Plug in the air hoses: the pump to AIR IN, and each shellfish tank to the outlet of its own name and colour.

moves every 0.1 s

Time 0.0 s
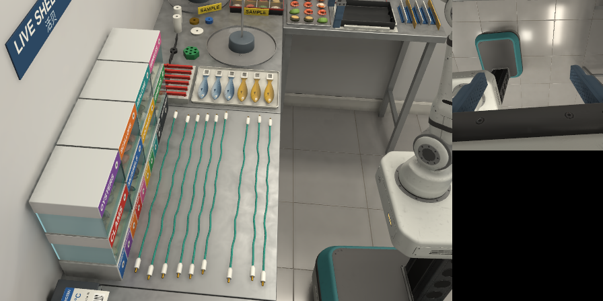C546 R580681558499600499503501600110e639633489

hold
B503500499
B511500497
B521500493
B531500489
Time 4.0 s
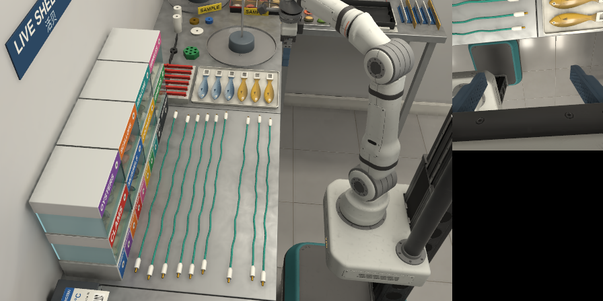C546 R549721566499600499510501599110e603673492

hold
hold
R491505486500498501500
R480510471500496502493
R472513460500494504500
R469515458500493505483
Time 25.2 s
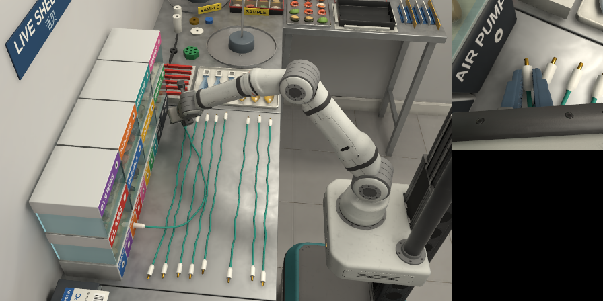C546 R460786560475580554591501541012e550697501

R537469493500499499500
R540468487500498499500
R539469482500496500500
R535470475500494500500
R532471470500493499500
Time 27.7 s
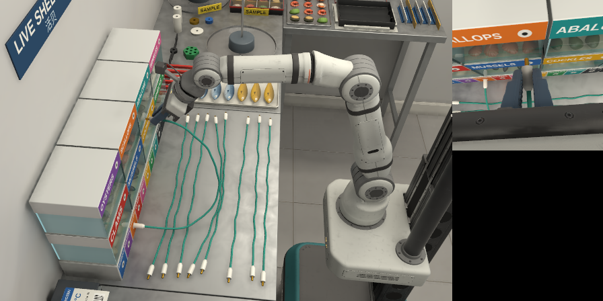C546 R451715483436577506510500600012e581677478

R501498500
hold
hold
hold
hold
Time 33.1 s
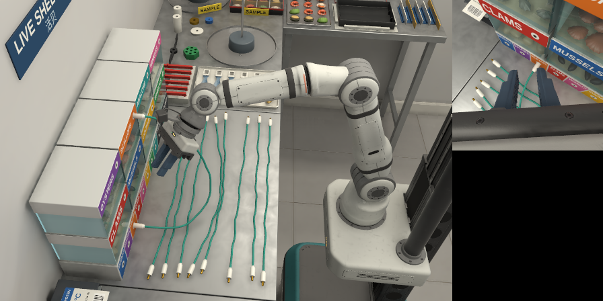C546 R455731446446576462443501582024e578678475

R498544466500481500500
R497544467500481500500
R497544468500481500500
R496543469500480500500
R495543471500480500500
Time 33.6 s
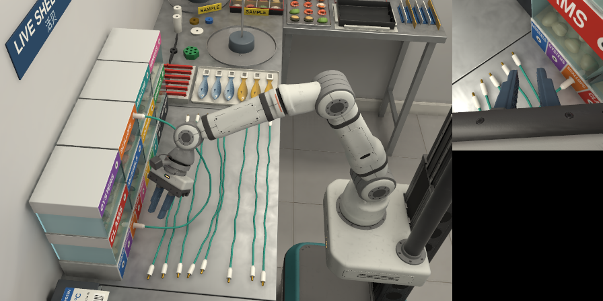C546 R453755428463576446418500557024e563685472

R494542473500481500500
R494540474501481500500
R495539476501482500500
R495536479501485500500
R495531482500488500500
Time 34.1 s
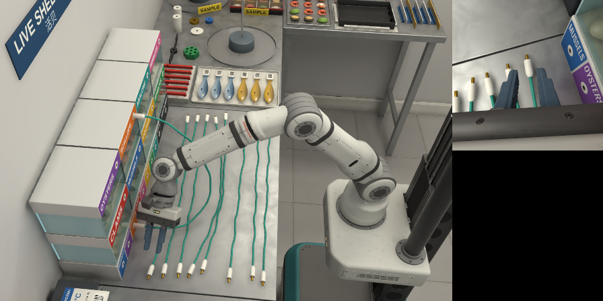C546 R450777415483577438404500527024e545698466

R497518489500493500500
R500506497
hold
hold
R497510495
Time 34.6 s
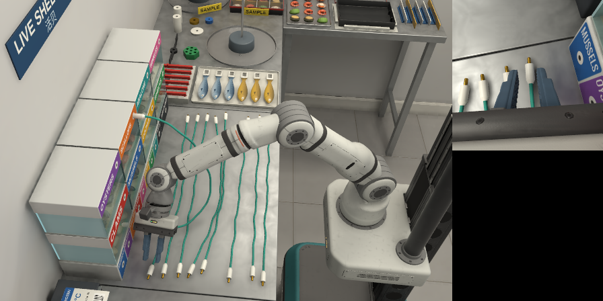C546 R449781412486577437402500521024e542702465

R496518490
R497521491
R499518496
R500511499
R500505499
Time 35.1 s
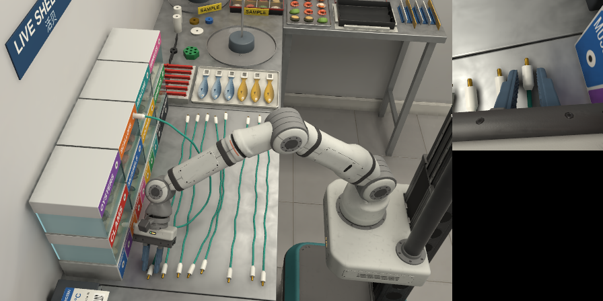C546 R448790409486577437402500521024e538706463

R501501500
hold
R500500500500500500477
R500500500
hold
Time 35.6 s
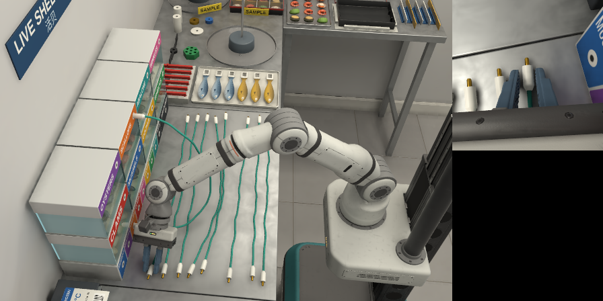C546 R448791409486576437402500521016e538707463

hold
hold
hold
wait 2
R506492501501503501500
R512483503501507501500
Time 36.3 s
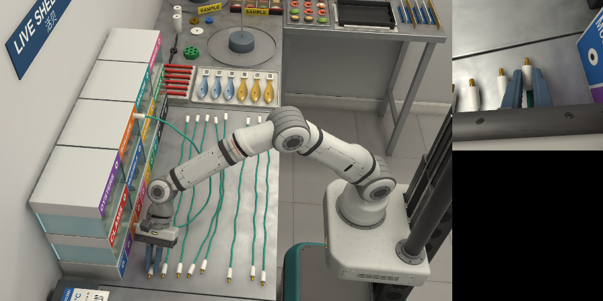C546 R450789409484577438403499524012e540705463

R517477505501512502500
R517479508502516503500
R516480511503517504500
R515481515503517504500
R514484517503517503500
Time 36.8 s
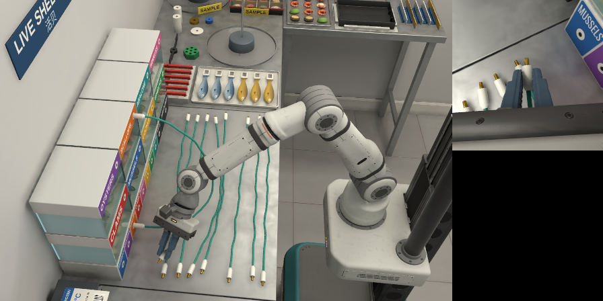C546 R458778415462577449415492551012e557689464

R513486519504518503500
R511487521505518503500
R510488523505517504500
R508491525505517504500
R506493527504517504500
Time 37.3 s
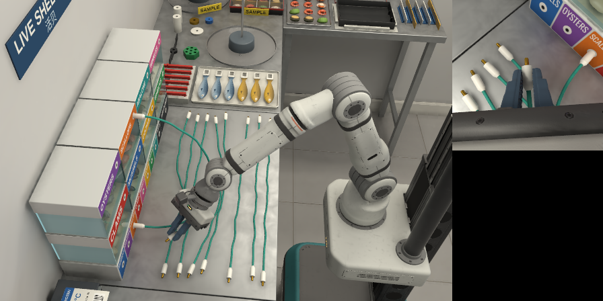C546 R464773428444578471436482575012e572681466

R503496526504516503500
R502499525504515503500
R500501524504514503500
R498503524504514502500
R496505524505515502500
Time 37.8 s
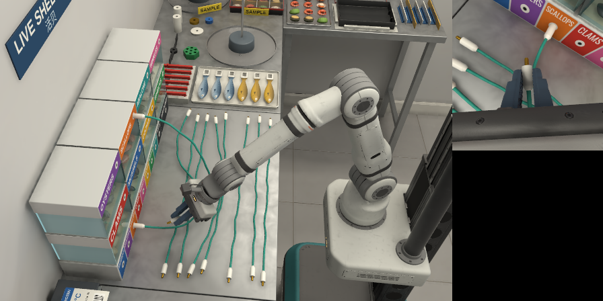C546 R464773441435576494460473588012e577679467

R494509525505516502500
R491511525505517503500
R487513524505518503500
R485515520505518503500
R483517517505518502500
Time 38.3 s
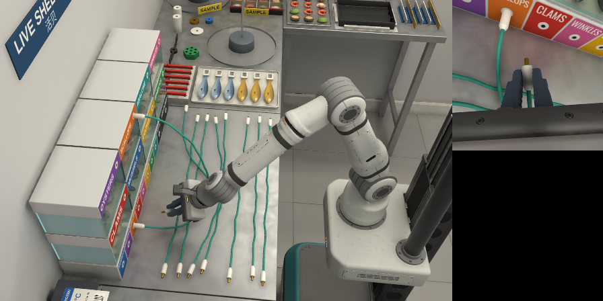C546 R458780453434572522490464593012e569683464

R481518515504517502500
R477517511503514501500
R478514507503511501500
R488507504
R497501501
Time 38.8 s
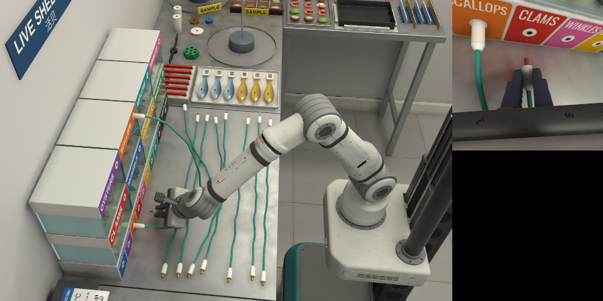C546 R449787458439570538509459591012e556691459

hold
hold
hold
hold
hold
R492497502
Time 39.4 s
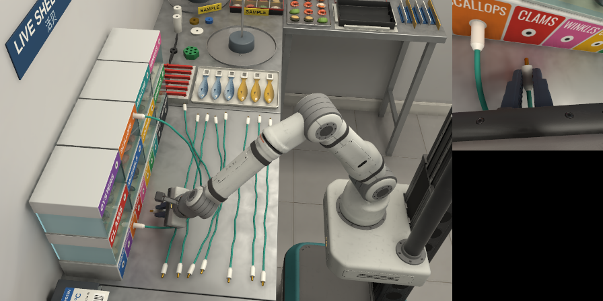C546 R449787458439570537509459591012e556691459

R484494504
R483494504
R486496502
R489498501
R490500501
